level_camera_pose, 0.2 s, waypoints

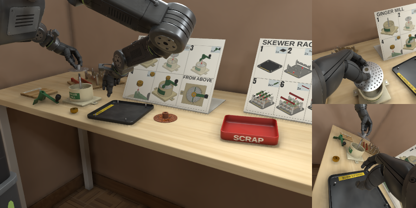R -193 318 1073, -28 95 13, -33 -23 92, 39, tips 12 14 104, 20 65 105, 5 65 105, -8 34 55, -18 33 50. L -346 253 1254, 44 86 -24, -46 -1 -89, 14, tips 12 -25 104, 19 -52 106, 5 -51 105, -8 -35 47, -18 -35 43. Base. Camera 417, -1 33 94, 100 3 0
R452580518472595513467477592039t500500500i500500500m500500500r500500500l500500500 L414563563544586476454499411014t500500500i500500500m500500500r500500500l500500500 B500500500

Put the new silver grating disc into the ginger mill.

R441579521475596510446478581038r500500499l500500499 L414565563545586476454500411000t502484495i499509497m500508496l501501501
